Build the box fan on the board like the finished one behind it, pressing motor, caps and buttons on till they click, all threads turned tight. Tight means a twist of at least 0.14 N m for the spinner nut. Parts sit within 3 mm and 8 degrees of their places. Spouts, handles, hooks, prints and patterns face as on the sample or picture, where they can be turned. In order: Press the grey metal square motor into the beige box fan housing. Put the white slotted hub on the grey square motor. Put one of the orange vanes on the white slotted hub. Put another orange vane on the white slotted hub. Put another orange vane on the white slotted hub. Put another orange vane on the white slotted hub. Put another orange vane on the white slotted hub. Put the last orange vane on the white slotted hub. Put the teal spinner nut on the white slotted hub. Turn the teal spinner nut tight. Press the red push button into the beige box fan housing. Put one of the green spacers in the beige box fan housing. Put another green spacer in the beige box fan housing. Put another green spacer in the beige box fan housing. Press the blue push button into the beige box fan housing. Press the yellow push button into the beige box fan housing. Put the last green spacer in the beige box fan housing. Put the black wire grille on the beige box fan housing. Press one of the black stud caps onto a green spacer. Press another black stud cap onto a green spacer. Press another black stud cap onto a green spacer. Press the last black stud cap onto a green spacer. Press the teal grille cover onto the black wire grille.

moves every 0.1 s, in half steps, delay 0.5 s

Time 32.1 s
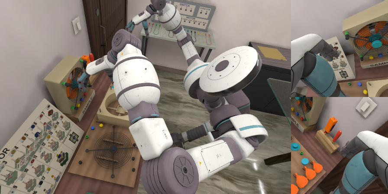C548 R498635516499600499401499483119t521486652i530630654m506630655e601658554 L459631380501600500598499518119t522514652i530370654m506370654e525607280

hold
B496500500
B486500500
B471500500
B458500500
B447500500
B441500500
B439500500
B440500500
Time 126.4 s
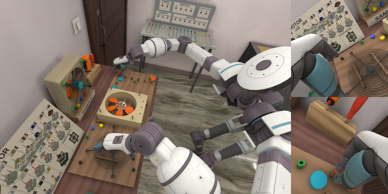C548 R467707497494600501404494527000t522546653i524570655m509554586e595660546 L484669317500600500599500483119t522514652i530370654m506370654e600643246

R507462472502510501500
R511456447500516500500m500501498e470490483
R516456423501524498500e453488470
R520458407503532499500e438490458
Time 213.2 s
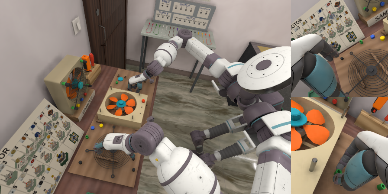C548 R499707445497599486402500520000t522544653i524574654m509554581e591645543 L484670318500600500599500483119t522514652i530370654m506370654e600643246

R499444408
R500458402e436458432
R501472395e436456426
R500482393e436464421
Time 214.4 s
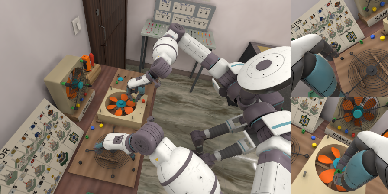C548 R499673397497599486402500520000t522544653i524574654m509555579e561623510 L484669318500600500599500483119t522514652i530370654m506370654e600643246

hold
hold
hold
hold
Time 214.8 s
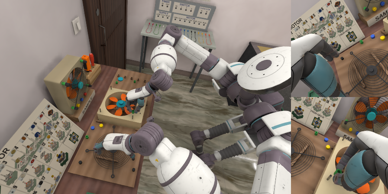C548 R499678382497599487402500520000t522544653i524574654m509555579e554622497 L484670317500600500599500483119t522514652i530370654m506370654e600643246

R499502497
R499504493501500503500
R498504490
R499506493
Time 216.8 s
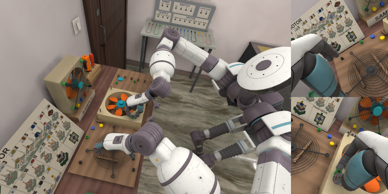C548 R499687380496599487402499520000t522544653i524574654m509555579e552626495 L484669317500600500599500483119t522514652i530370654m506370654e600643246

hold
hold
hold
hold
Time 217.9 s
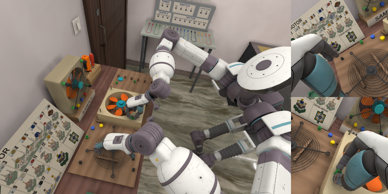C548 R499689380496599487402499520001t522544653i524575654m509555579e551627495 L484669318500600500599500483119t522514652i530370654m506370654e600643246

Rt500493500i499506500m500500502
Rm500499509
Ri500502500m500500507
Rm500500504
Rm500498505
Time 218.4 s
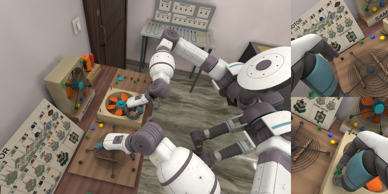C548 R499689380496599487402499520004t522542653i524577654m509555579e551627495 L484669318500600500599500483119t522514652i530370654m506370654e600643246

Rm500498505
hold
Rm500501502
R500496500m500501502
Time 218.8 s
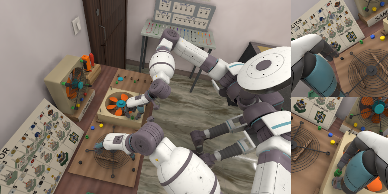C548 R499689380496599487402499520012t522535653i523582654m509555586e551627495 L484669318500600500599500483119t522514652i530370654m506370654e600643246

R500478500
R501458507t500499500i500501500m500501502
R500450536
R500454567e537484556
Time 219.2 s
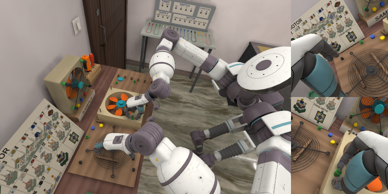C548 R499689380496599487402499520011t522535653i523581654m509553590e551627495 L484669318500600500599500483119t522514652i530370654m506370654e600643246

R499466591t500499500e548494578
R500480603e556506586
R500492607e558518585
R500496607e562522582
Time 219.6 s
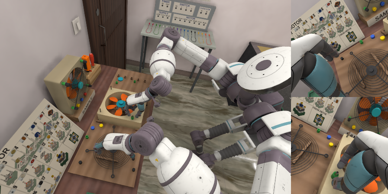C548 R499684382496599486402499520012t522535653i523582654m509554593e552625496 L484670317500600500599500483119t522514652i530370654m506370654e600643246

R500498607e565524580
R499500609501500498500e567528576
R500502607e568528570
R500506607e572530567
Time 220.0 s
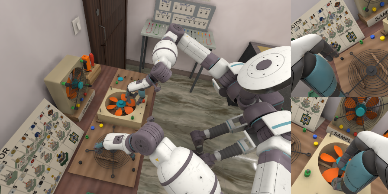C548 R499677401496599486402499520014t521534653i523582654m509554593e562625511 L484670318500600500599500483119t522514652i530370654m506370654e600643246

R500510607e575530564
R499512605
R499516605
R499524605
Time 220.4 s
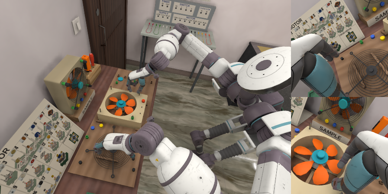C548 R499677425496599486402499520014t521534653i523582654m509554593e576630529 L484669317500600500599500483119t522514652i530370654m506370654e600643246

R500530603
R500538598
R499550591499500497500
R500562580
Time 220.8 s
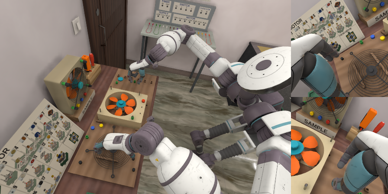C548 R499679448496599486402499520014t521534653i523582654m509554593e592637543 L484669318500600500599500483119t522514652i530370654m506370654e600643246

R500572558500500500500
R500572536
R499558515
R499538506
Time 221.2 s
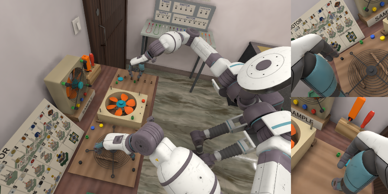C548 R499687469497599486402499519014t521534653i523582654m509554593e607645552 L484669318500600500599500483119t522514652i530370654m506370654e600643246

R500518500
hold
hold
R500502500
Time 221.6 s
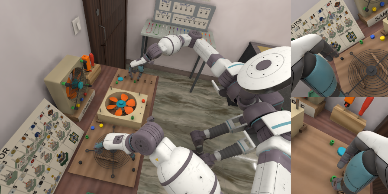C548 R500701481498599486402500519014t521534653i523582654m509554593e616651556 L484669318500600500599500483119t522514652i530370654m506370654e600643246

R502510501
R504518500
R503522499
R501522498e500496500
R500514500
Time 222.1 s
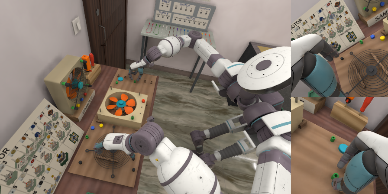C548 R500705481497599486402500519014t521534653i523582654m509554593e616652556 L484669318500600500599500483119t522514652i530370654m506370654e600643246

hold
hold
Rt500501500
Rt500505500i500497500
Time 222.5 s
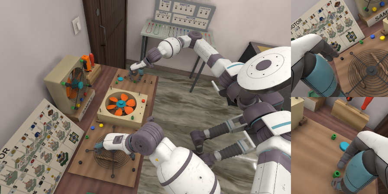C548 R500708481497599486402500519014t521534653i523582654m509554593e617652557 L484669318500600500599500483119t522514652i530370654m506370654e600643246

hold
Rt500504500i500496500
Rt500504500i500496500
hold
Rt500504500i501496500
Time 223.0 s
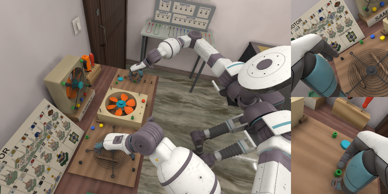C548 R500710481497599486402500519014t521534653i523582654m509554593e617652557 L484670318500600500599500483119t522514652i530370654m506370654e600642246

Rt500504500i501496500
Rt500504500
Rt500502499i500498499m500500499
Rt501506498i501494498m500500497
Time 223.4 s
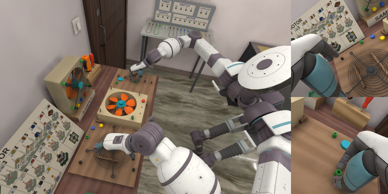C548 R500710481497599486402500519007t522539653i523578655m509554593e617652557 L484669318500600500599500483119t522514652i530370654m506370654e600642246

Rt501510497i501490497m500499496
Rt501510497m500499496
Rt501511497i501490497m500500496
Rt502511497m500500496
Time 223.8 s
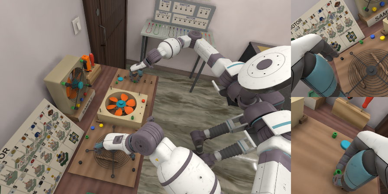C548 R500710481497599486402500519002t521542654i524575655m509554593e617652557 L484669317500600500599500483119t522514652i530370654m506370654e600642246

Rm500500496
Rt503510497m500500496
R501498498
R500480496m500500496
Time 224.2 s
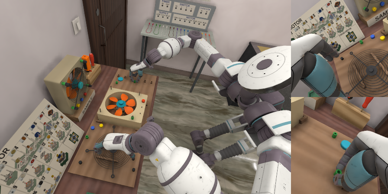C548 R500710481497599486402500519000t521543653i524574654m509554589e617652557 L484670318500600500599500483119t522514652i530370654m506370654e600642246

R502458487
R508442462
R513436433m500501498e464478487 Le498500499
R515436416e450470479
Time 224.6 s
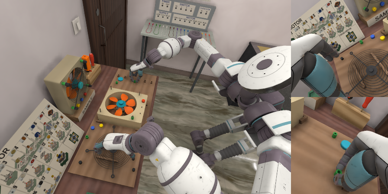C548 R500710481497599486402500519000t520544653i524574654m509554584e617652557 L484669318500600500599500483119t522514652i530370654m506370654e600642246

R515434407e444464474
R517440403
R518448406
R516448405
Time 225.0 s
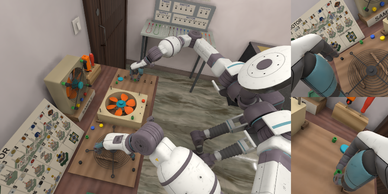C548 R501702477497599486402500520000t521544653i524574654m509554581e615651556 L484669318500600500599500483119t522514652i530370654m506370654e600642246

R516452405e435458456
R516462410e438456454
R515472420e444464454
R512494445e462478468
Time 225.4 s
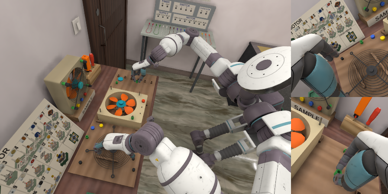C548 R504689458497599486402500520000t521544653i524574654m509555579e604644551 L484669317500600500599500483119t522514652i530370654m506370654e600642246

R505512471e479494483
R500512491
hold
hold
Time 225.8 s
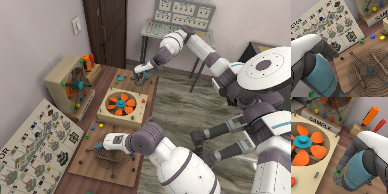C548 R508679438497599486402500520000t521544653i524574654m509555579e590636542 L484670317500600500599500483119t522514652i530370654m506370654e600642246

hold
hold
R499502497
R498504495499500502500
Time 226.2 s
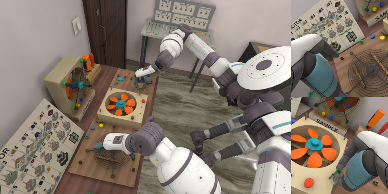C548 R509679430497599486402500519000t521544653i524574654m509555579e585633537 L484669318500600500599500483119t522514652i530370654m506370654e600642246

R497506492
R497506492
R498508495
R499510497t504510497m500501499
